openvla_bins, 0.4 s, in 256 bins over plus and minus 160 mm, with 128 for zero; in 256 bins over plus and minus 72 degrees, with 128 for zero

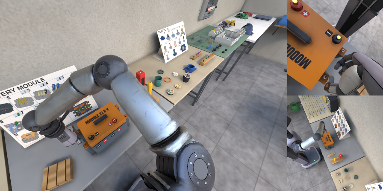R -314 179 533, -22 14 97, 51 86 0, 11, tips 14 23 91, 15 56 92, 5 37 62, -8 34 55. Base. Head -48 49. Camera 644, 0 -66 -75

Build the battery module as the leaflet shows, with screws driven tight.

127 127 129 127 129 127 32 128 129 128 128 126 128 128 128 128 128 128 128 128 128 128 128 128
